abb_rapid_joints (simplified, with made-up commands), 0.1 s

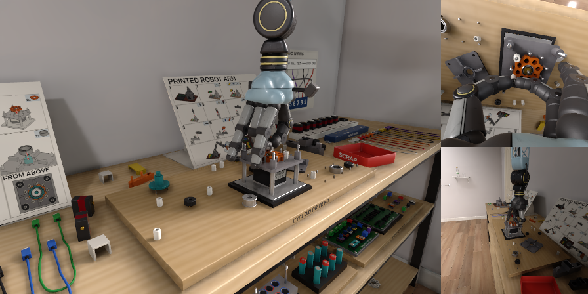R joints -32 62 1 113 -5 5 -65, 517 291 109, 0 0 -100, -20 98 0, 4, tips 0 -16 158, 30 95 176, 0 11 160, -30 104 173. Torso joints 859. Camera 73 726 293, 80 -53 -29, -55 -83 -1
MoveAbsJ [-31.7,62.4,0.7,113.0,-5.1,4.8,-64.6], v10, fine, tool0;
g_MoveTo 3.9;
Set_thumb [0.0,-15.9,158.2];
Set_index [30.3,95.0,176.4];
Set_middle [0.0,11.3,160.1];
Set_ring [-30.3,104.4,172.6];
Set_torso [858.9];

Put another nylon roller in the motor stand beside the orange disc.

MoveAbsJ [-31.7,62.4,0.8,113.0,-5.1,4.8,-64.6], v10, fine, tool0;
g_MoveTo 4.6;
Set_thumb [0.0,-16.9,158.2];
Set_index [30.3,94.6,176.6];
Set_middle [0.0,12.3,160.1];
Set_ring [-30.3,105.3,172.7];
